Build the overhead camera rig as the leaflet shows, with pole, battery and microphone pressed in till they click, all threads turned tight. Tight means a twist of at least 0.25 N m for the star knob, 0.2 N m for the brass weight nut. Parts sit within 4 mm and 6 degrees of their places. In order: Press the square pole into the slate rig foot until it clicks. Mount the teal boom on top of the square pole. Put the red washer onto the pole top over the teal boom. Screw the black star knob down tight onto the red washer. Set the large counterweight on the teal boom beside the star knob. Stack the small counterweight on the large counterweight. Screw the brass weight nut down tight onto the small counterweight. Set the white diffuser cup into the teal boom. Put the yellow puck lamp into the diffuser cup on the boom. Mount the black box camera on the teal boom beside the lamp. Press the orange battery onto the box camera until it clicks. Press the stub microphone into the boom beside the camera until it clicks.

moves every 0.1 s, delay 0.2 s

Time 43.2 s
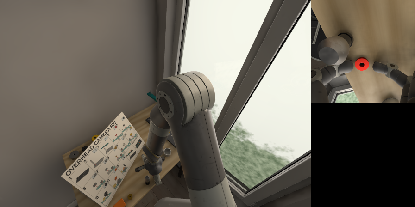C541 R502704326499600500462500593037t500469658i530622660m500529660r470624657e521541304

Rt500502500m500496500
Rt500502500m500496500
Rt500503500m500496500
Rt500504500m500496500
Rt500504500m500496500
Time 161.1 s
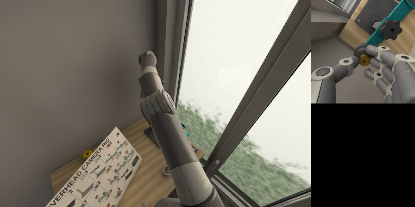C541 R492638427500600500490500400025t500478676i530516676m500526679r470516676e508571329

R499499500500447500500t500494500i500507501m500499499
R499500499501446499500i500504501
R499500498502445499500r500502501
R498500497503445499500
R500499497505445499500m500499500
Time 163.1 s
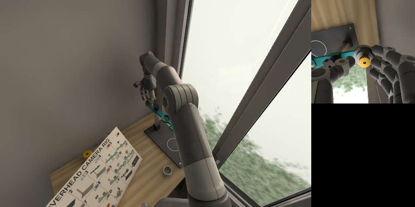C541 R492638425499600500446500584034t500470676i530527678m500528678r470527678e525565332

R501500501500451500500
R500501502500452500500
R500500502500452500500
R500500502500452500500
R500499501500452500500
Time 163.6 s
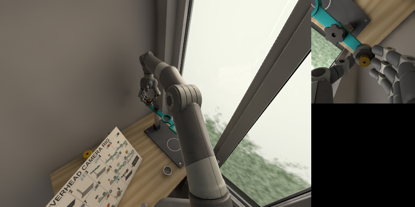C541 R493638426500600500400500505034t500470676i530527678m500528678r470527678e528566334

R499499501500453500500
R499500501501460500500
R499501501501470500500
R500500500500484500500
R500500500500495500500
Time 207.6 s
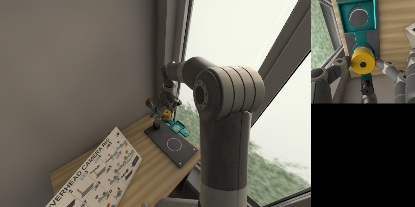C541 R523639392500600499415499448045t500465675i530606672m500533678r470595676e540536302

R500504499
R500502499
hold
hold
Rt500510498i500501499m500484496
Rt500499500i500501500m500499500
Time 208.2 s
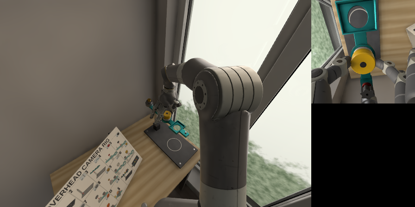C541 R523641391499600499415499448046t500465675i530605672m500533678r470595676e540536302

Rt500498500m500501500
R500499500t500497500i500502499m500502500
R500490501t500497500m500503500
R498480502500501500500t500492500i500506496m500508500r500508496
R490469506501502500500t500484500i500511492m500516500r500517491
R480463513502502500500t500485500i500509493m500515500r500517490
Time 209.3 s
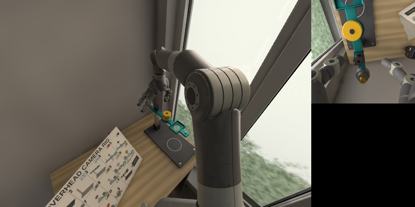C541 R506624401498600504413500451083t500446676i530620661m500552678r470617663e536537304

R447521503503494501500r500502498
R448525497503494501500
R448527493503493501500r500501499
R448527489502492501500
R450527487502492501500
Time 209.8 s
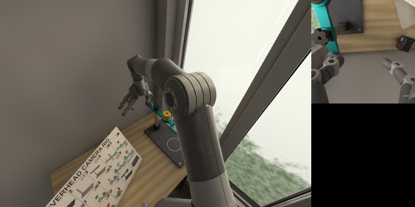C541 R473635403496600509419502442084t500446676i530625657m500552678r470624657e523545312

R452528486502491502500e478510502
R453529484502490502500
R454530482501486501500
R457532482501482501500
R466532484501477501500
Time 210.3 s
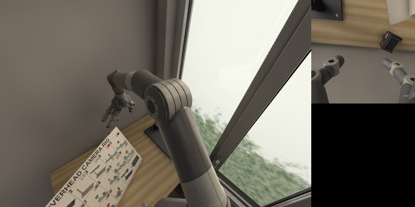C541 R447651394493599510432503427084t500446676i530625657m500552678r470625657e511552314

R475530486501473502500
R487525490501471502500
R497521493500470501500
R504516494500471501500
R505514494500472501500
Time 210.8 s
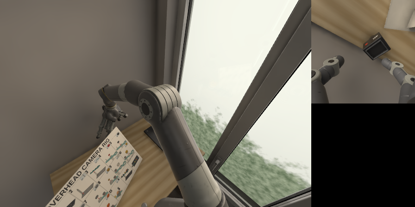C541 R435665387488599507471503404084t500446676i530625657m500552678r470625657e508558318

R503511493500474501500
R501510491500477500500
R496507490500482500500
R491504488500488500500
R488502488500493500500
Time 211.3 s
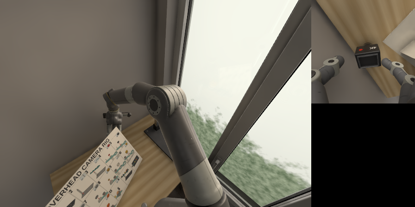C541 R436672383485599500520503402084t500446676i530625657m500552678r470625657e513561324

R487501489
R492500494500499500500
hold
hold
hold
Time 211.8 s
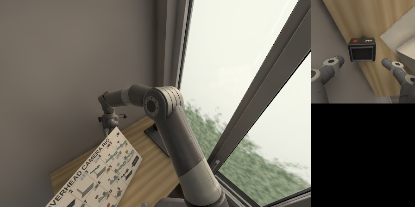C541 R431673378485599499530503405084t500446676i530625657m500552678r470625657e511562324

hold
R499509500499500501500
R498518501
R499522502
R499520501
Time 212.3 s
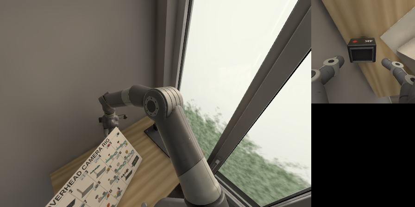C541 R430677378485599498530503405084t500446676i530625657m500552678r470625657e511565326

R500517500
R500512500
R501507499
hold
R500499500
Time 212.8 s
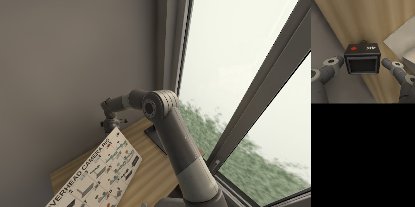C541 R430685379485599498530503405084t500446676i530625657m500552678r470625657e509568328

hold
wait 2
Rt500505500m500495500
hold
Rt500505500
Rt500505500m500495500
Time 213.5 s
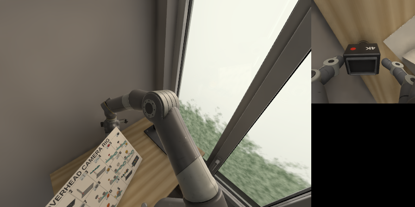C541 R430685379484599498530503405080t500447676i530625657m500551678r470625657e509568328

Rt500505500m500495500
Rt500505500m500495500
Rt500499500m500495500
Rt500504500m500493499r500499501
Rt500514498i500497503m500479496r500494505
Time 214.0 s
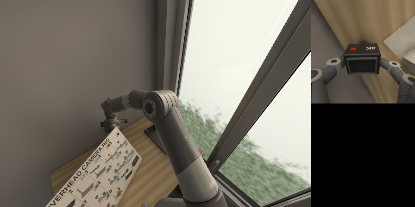C541 R430685379485599498530503405070t500451676i530625657m500544678r470625657e509568328

Rt500524496i500493506m500466491r500493506
Rt500526494i500491507m500463489r500492506
Rt500527494i500490508m500461488r500492506
R501498500i500493505r500492506
R503490502500502500500i500496503r500492505
R507480506500505500500r500492505
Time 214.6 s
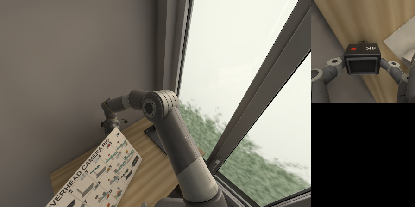C541 R430685379485599498530503405066t500454675i530612668m500543678r470615665e509568328

R518475515500513500500r500492505
R528475525500520500500r500492505
R535476533500524500500r500492505
R539475537500526500500i500499500r500492504e512489496
R540472535500524500500e512488495
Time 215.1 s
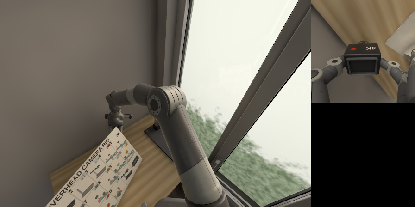C541 R441674389485599503502503400066t500454676i530609670m500543678r470602673e516562326

R540467530500522500500
R542462519500520500500i500496502r500497501
R543459508500517499500i500494504
R543457496500515499500
R542458487500514499500i500495502
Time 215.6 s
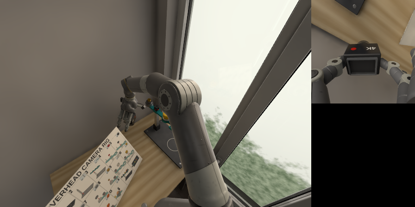C541 R462658403486599508464502407066t500454676i530605671m500543678r470595676e523555322

R541459481500512499500i500499500
R541460477500511500500
R541462474499510500500i500497501
R542464473499509499500
R543466473499509499500
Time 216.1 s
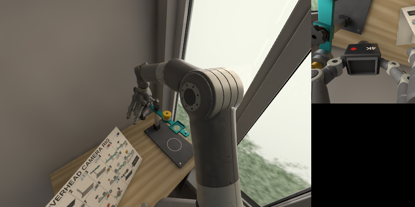C541 R485635395488599512442503418066t500454676i530601674m500543678r470594676e534538305

R545469473499510499500i500496501
R548473474499510499500
R551477475499510499500
R554485478499509499500
R555495482499509499500
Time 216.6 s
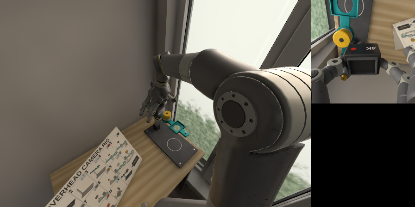C541 R513618379491599514426503432066t500454676i530594676m500543678r470594676e544526277

R550511488499508500500
R541525492499506500500
R526528496499503499500
R511523499
R502513500
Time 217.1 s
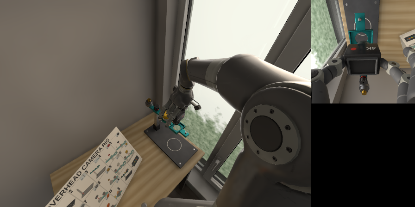C541 R536623373493599514418502442066t500454676i530594676m500543678r470594676e547525270

R500504499
hold
hold
hold
R499501501
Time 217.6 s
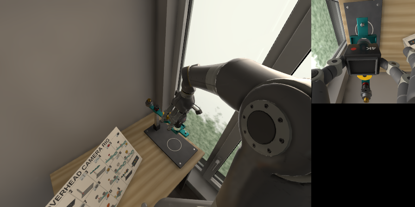C541 R538628373494599514418503442066t500454676i530594676m500543678r470594676e547525272

R500503501
R500504501499500501500
R500504500
R500504500500500500500
R500504499
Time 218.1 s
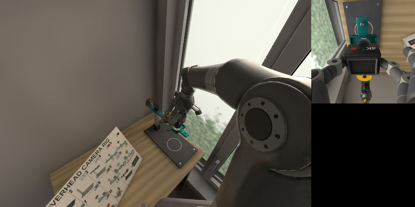C541 R538630374493599513418502442066t500454676i530594676m500543678r470594676e547525273

R500504499
R500505500
R500505500
R500504500
R500504499
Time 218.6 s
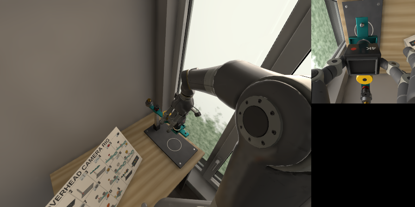C541 R537633374493599513418502442066t500454676i530594676m500543678r470594676e547526274

R500504499
R500504500
R500504500
R500505500
R500505500
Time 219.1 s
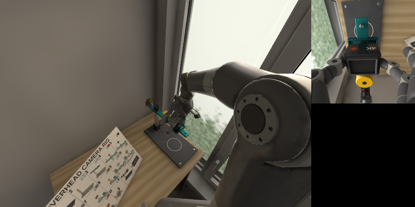C541 R537636374493599513418502442066t500454676i530594676m500543678r470594676e547526275

R500504500
R501504499
R501504499
R500504500
R500504500
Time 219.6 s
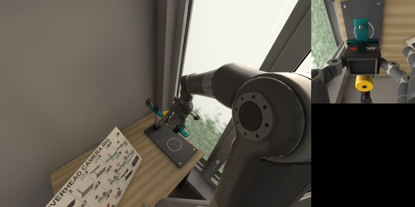C541 R538639374493599513418502442066t500454676i530594676m500543678r470594676e547526277

R500505500
R500504500
R500504500
hold
hold
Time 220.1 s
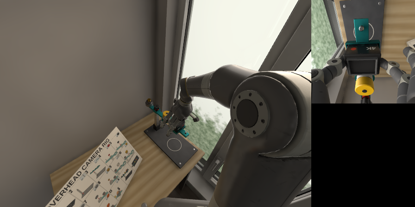C541 R538642374493599513418502442066t500454676i530594676m500543678r470594676e547526278

hold
R500500500t500513498m500479496
Rt500499500m500499500
Rt500499500m500501500
R500499500t500498500m500503500
R500494500t500497500m500503500
R500488499t500492500i500509496m500508500r500509496
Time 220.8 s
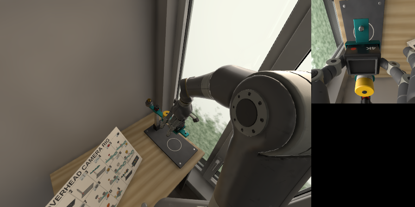C541 R538643374493599513418502442070t500452676i530594676m500545678r470594676e547526278

R500484499t500485500i500531481m500497499r500530481
R500482500t500498501i500525485m500485498r500524485
R500484501t500518499i500511493m500461491r500511493
R500487500t500496500i500508494m500509501r500508493
R500492500t500496499
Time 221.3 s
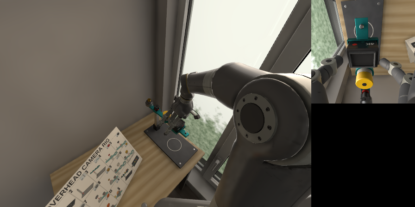C541 R537635374493599513418502442073t500443676i530619662m500540677r470618662e547526275

Rt500495500m500526504
Rt500499499m500512500
hold
R499499498t500503500m500496500
R496493494500498500500t500512500m500488500
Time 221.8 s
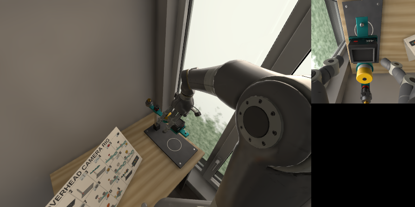C541 R537632374493599513418502442084t500445676i530624657m500552678r470624657e547525274

R491488488500495500500t500512500
R481489476499491500500t500512500m500488500
R472492465499488499500t500510500m500495500
R466496459499485499500t500505500m500495500
R464501456498483499500t500501500m500499500
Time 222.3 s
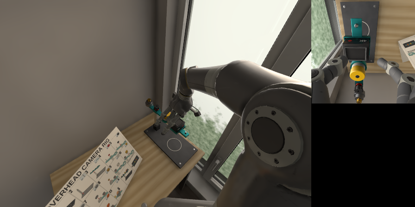C541 R531628366492599512425502434060t500456676i530624657m500540678r470624657e546524264

R465506455498483499500t500508498i500498502m500485497r500497503
R465509455498483499500t500502500i500501500m500498500r500501500
R464511455498483499500t500510498i500497503m500486497r500497503
R465513455498483499500t500499501i500501499m500505501r500501499
R466515456498483499500
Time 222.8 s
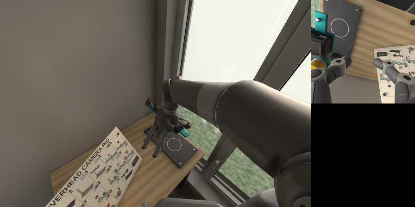C541 R514630344492599508446503416044t500463675i530624657m500530677r470624658e545524250

R466516456498483499500
R466518456498482499500i500504496
R467519456498482499500t500499500
R468520456499482499500
R468521456499482499500i500504496
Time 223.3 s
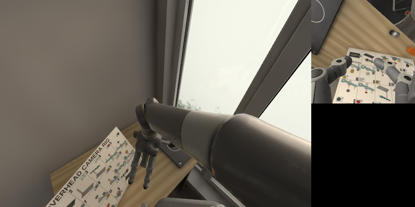C541 R493640316494600503481502402049t500463676i530622659m500535678r470624657e547525242

R469522456499482499500
R470523456499481499500
R472524455499480499500
R473526456499480499500
R474528456499481500500
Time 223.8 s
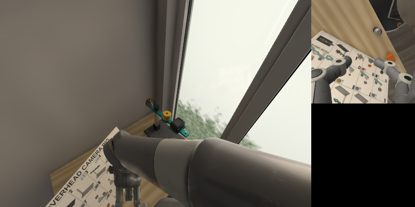C541 R477652291497600501516501401049t500463676i530622659m500535678r470624657e544524248

R474529456499480500500
R476531457500480499500
R477534459500481500500
R480537464499483500500
R485537470499486500500
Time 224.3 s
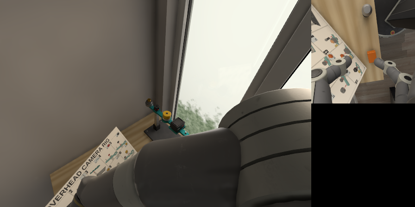C541 R464668267500600501552500415049t500462676i530622659m500535678r470624657e527527268

R490532481500491501500
R496524492500496501500
R499512498
R500504500
hold
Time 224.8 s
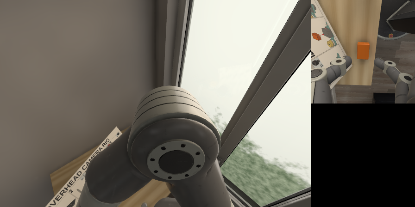C541 R458684255500600500567500426049t500462676i530622659m500535678r470624657e510534276

hold
hold
hold
R500508501
R500518501
R500522501
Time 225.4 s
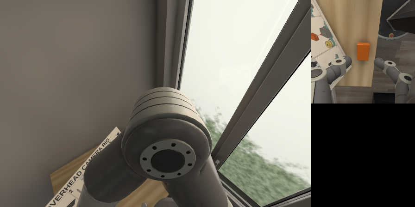C541 R458685255500600500567500425049t500462676i530622659m500535678r470624657e509534277

R500521500
R501517500
R501513500
R501507500
hold
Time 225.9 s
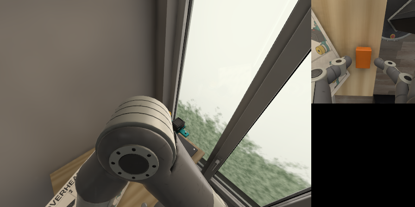C541 R458696256500600500567500425049t500462676i530622659m500535678r470624657e499539278

hold
hold
R499499500500499500500t500505500i500503497m500496500
Rm500495500
R500500500t500505500
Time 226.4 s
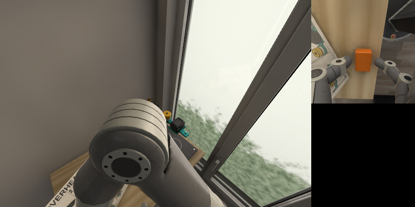C541 R458697256500600500567500425049t500462676i530622659m500535678r470624657e498540277

Rt500505500m500495500
Rt500505500m500495500
Rt500505500m500495500
Rt500505500m500495500
Rt500507498i500503497m500489497r500499501
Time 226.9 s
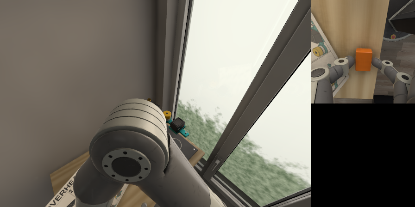C541 R458697256500600500567500426035t500470676i530621660m500528678r470624657e497540277

Rt500523491i500500499m500466485r500494505
Rt500536482i500497503m500448469r500493506
Rt500540478i500494505m500443462r500492506
Rt500540479i500494505m500442462r500492506
R500498500i500493505r500492506
R501489501500501500500i500494504r500492505
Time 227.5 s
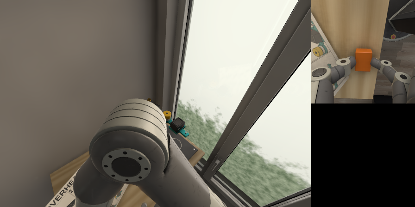C541 R458697256500600500567500426028t500474674i530616664m500526677r470617663e497540278

R502478503500503500500i500496503r500492505
R506466509500507500500t500538480i500495503r500492505e538480496
R510457516500512500500r500492505e551475489
R516454525500519500500i500498501r500492505
R522456532500524499500i500497502r500492504
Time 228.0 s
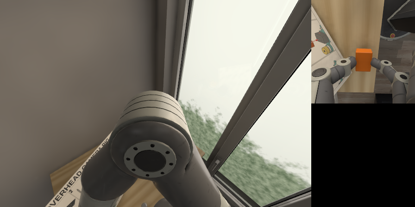C541 R460686258500600500561500421028t500474674i530607671m500526677r470605671e514532275

R524460537499528499500
R526463539499530500500
R527466540500531500500i500499500r500497501
R527469540500531499500
R527472540500531499500
